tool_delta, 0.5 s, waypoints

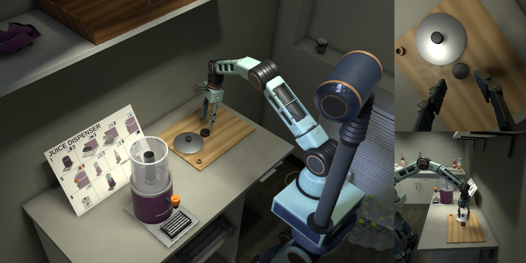R 74 1337 1538, -12 99 -7, -40 1 91, 63. Base. Camera 2245, 1 68 73, 100 -2 0

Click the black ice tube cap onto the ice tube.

R502500572499500500500 B500500500
